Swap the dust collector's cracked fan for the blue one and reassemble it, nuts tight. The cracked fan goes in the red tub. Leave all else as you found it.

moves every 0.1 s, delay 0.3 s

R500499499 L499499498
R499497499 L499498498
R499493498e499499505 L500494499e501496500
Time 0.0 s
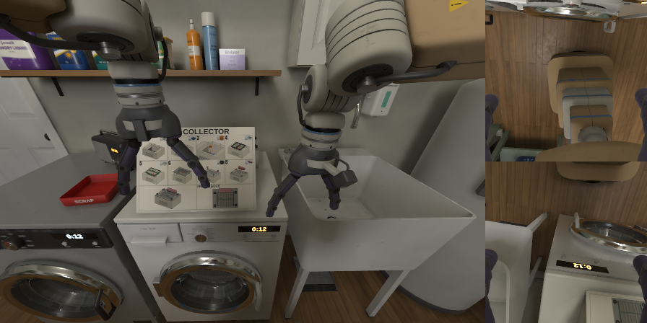C528 R534562316500600500401500486126t500426646i500574647e578487280 L464545314500600500599500515126t500575646i500426647e443483254 E492528

R500489498e501496508 L500489499e500490499
R500485498e500492508 L499484498e500485500
R499480498e499488507 L499480498e500482500
R499476499e498485505 L499476498e501480499
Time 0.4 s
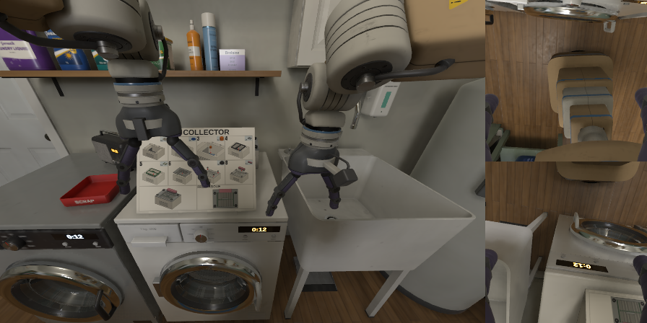C528 R534562316500600500401500486126t500426646i500574647e578488281 L464545314500600500599500514126t500575646i500426647e443484253 E492528

R500472499e496483504 L500472498e503479499
R500474499e496483504 L500474499e503480500
R499477499e497482503 L499477499e501480501
R499478498e497482502 L499478498e501481501
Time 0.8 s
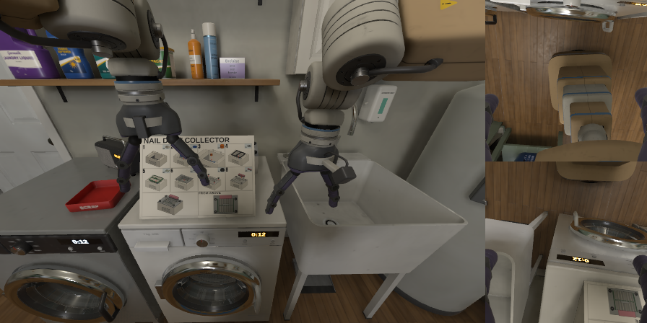C528 R534561317500600500401500486126t500426646i500574647e578491284 L463544315500600500599500515126t500575646i500426647e443484253 E492528

R499478498e498482502 L499479499e500481501
R499478498e498481501 L500479499e501481501
R500480499e498481501 L500479498e500481502
R500479499e498481501 L499478498e501481502
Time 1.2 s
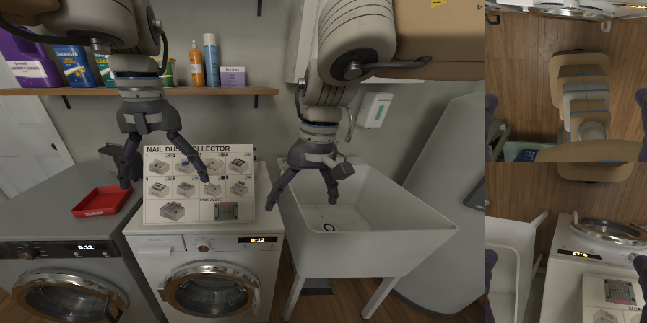C528 R534560318500600500401500486126t500426646i500574647e577492286 L463543316500600500599500515126t500575646i500426647e443483253 E492528

R499477499e498479500 L499477499e501480502
R499477498e497479500 L499477499e501480502
R499478498e498479500 L499478498e500480502
R500478499e498480500 L500479498e500481502
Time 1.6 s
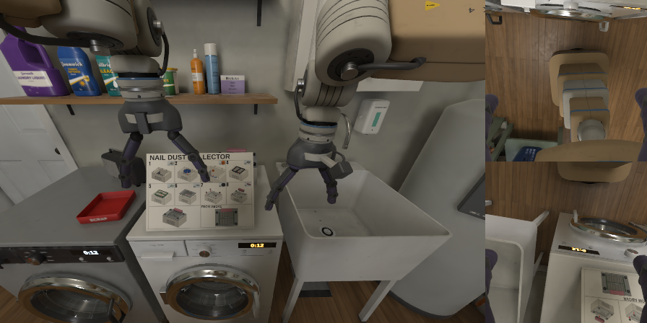C528 R533561319500600500401500486126t500426646i500574647e577493287 L463544317500600500599500515126t500575646i500426647e443484253 E492528

R500477499e498480500 L500478499e501481502
R499479498e498481501 L499479499e501481502
R499480498e498481501 L499480498e500481502
R499480499e498481501 L499480498e500482503
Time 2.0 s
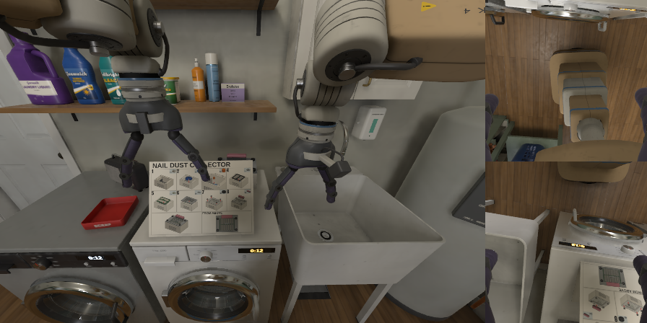C528 R533560320500600500401500486126t500426646i500574647e577492287 L463544317500600500599500515126t500575646i500426647e443484254 E492528

R500478499e498480501 L500478498e501481503
R500478498e498480500 L500478498e501481503
R500478498e498480500 L500478499e501482503
R499479498e498481501 L499479499e501482503
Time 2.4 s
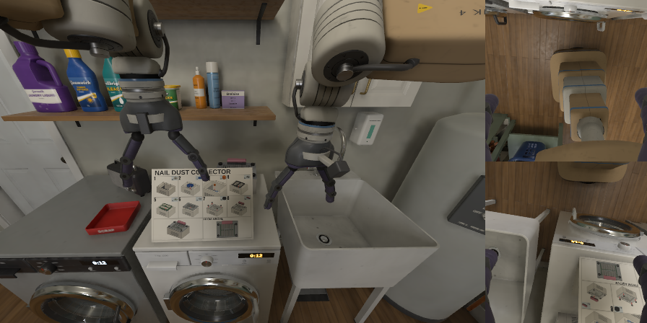C528 R533561320500600500401500486126t500426646i500574647e577493288 L463544318500600500599500515126t500575646i500426647e443484254 E492528

R499480499e498481502 L499479498e501481503
R499483499e500482503 L499483498e499481504
R500487498e500486503 L499488498e499485504
R500492498e500492502 L499492499e500492503
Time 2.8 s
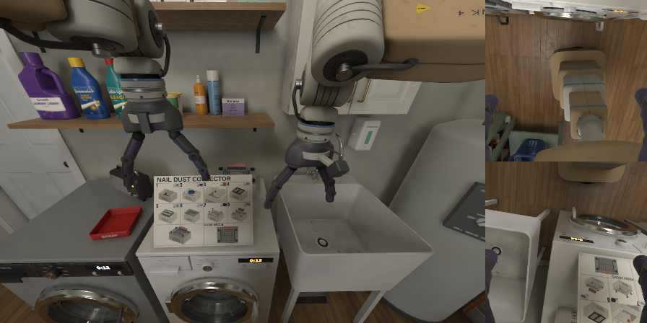C528 R533561320500600500401500486126t500426646i500574647e576493288 L463544318500600500599500514126t500575646i500426647e443484254 E492528

Le501499502
hold
hold
hold
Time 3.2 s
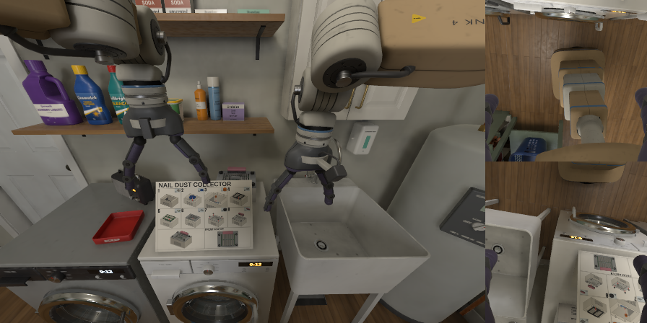C528 R533563321500600500401500486126t500426646i500574647e577493289 L463546318500600500599500515126t500575646i500426647e443483255 E492528

hold
E495502
E474512
E442526
E411540
E391548
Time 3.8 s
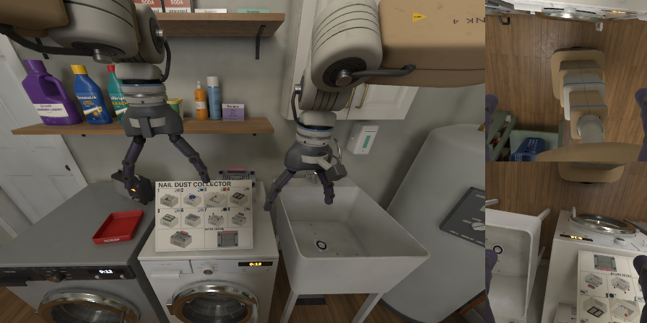C528 R533563321500600500401500486126t500426646i500574647e577492289 L463546318500600500599500515126t500575646i500426647e443483255 E491528

E391548
E410540
E443526
hold
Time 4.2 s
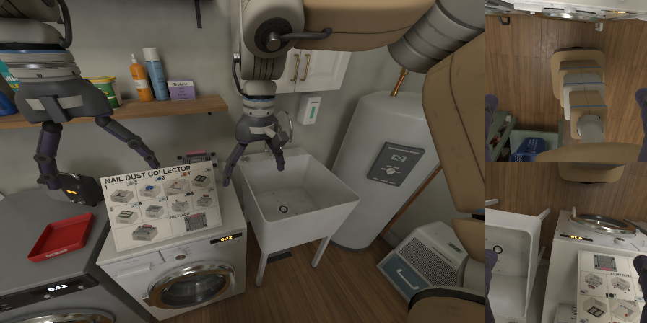C536 R502559327500600500410500456126t500426646i500574647e554489310 L436542303500600500589500545126t500575646i500426647e437480236 E473536

L501499498
hold
hold
hold
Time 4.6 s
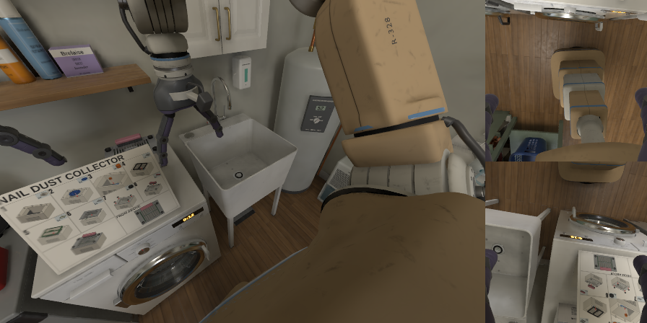C544 R472556324500600500428500430126t500426646i500574647e526486324 L417540281500600500571500570126t500575646i500426647e438477218 E456544

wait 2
B504502504
B510506510
B517511516
B524516523
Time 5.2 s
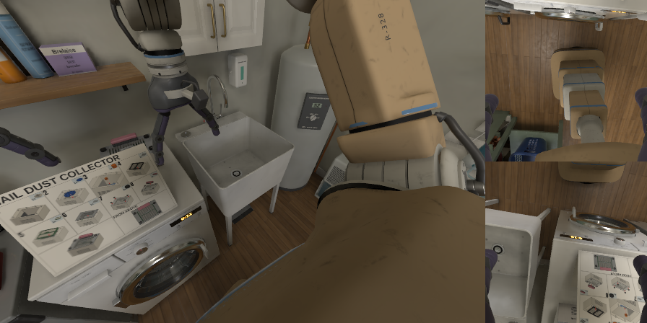C544 R471556324500600500429500430126t500426646i500574647e525486324 L416539280500600500571500571126t500575646i500426647e438477217 E455544

B530519528
B535522533
B538525536
B539526537
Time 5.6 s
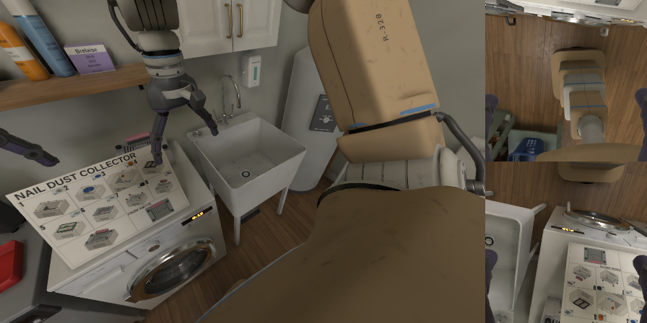C544 R470556324500600500429500429126t500426646i500574647e526486323 L415540280500600500571500571126t500575646i500426647e438477218 E455544

B539526538
B539525538
B537523535
B533521531
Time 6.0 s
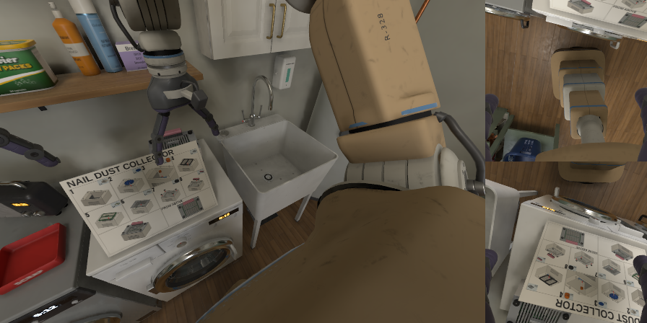C544 R471556324500600500429500430126t500426646i500574647e529486323 L416540280500600500571500571126t500575646i500426647e440477217 E455544

B528518527
B522514521
B515510514
B507505506
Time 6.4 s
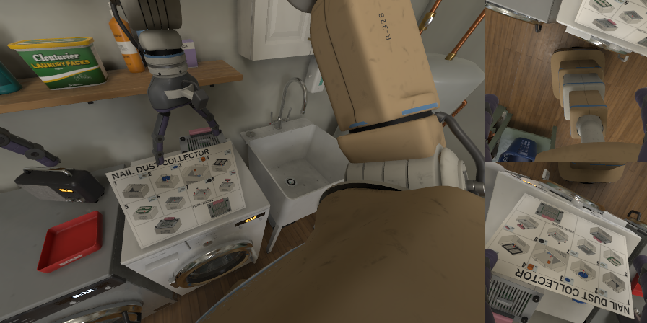C544 R471556324500600500429500430126t500426646i500574647e529486323 L416540280500600500571500571126t500575646i500426647e440476217 E455544

hold
hold
hold
hold
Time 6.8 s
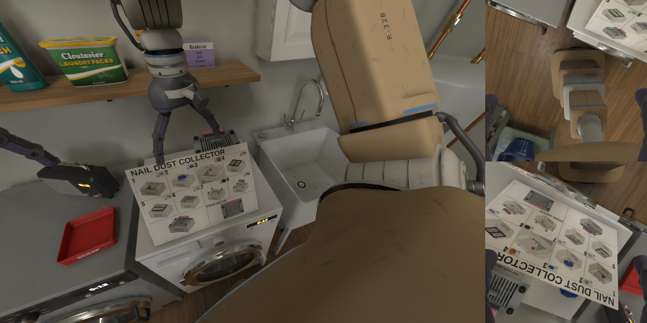C544 R472556324500600500429500430126t500426646i500574647e527486324 L417539280500600500571500571126t500575646i500426647e439476216 E455544

hold
hold
hold
hold
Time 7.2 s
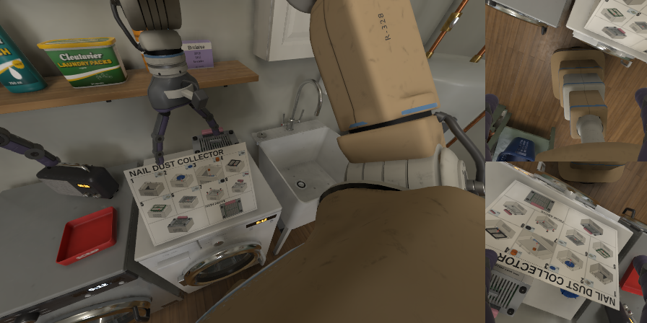C544 R471556324500600500429500430126t500426646i500574647e525486324 L416539280500600500571500571126t500575646i500426647e438477217 E455544

hold
R497504506500491500500t500502500i500498500e497499497
R493511515499481500500t500512500i500488500e494498494
R489520524498471500500e488503496
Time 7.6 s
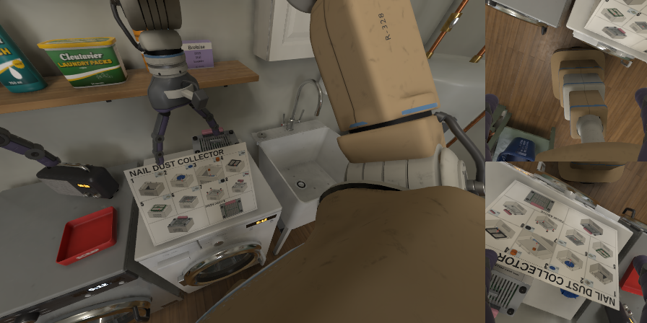C544 R471556324500600500429500430126t500426646i500574647e525486324 L416539280500600500571500571126t500575646i500426647e438477217 E455544

R486529532498463500500t500511500i500489500e481513503
R484534537498460501500t500507499i500490499e475521508
R483535539498460501500t500506500i500489500e471529510
R483534539498461502500t500505500i500489500e468535508
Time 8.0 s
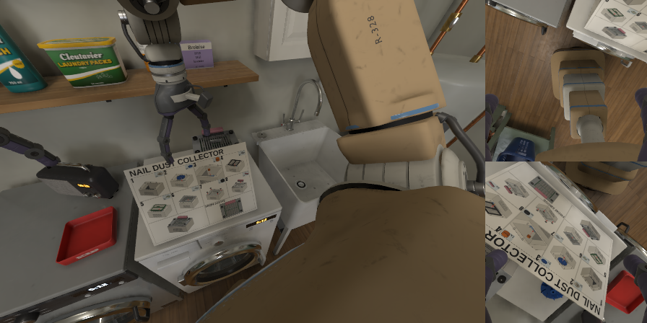C544 R467563332501600498455498411109t500437646i500563647e523486323 L416539280500600500571500571126t500575646i500426647e438477217 E455544

R484532536498464502500t500506500i500488500e466538504
R487525531499471502500t500507500i500489500e468536499
R490516522500480502500t500508500i500489500e471534496
R495508511501489501500t500508500i500488500e480525496
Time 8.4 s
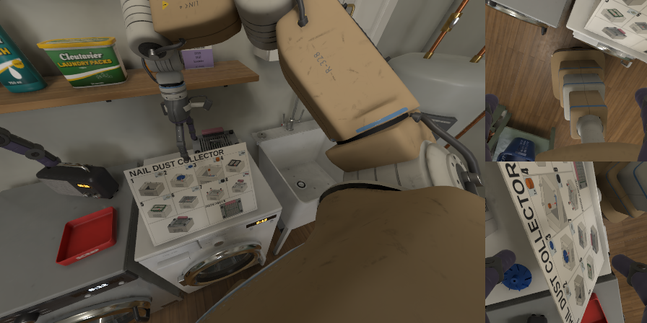C544 R460578349503600493512493401090t500444646i500551647e511497326 L416539280500600500571500571126t500575646i500426647e438476217 E455544

Rt500508500i500488500e491511498
R501499498t500508500i500495500
Rt500508500i500495500
Rt500511500i500497500
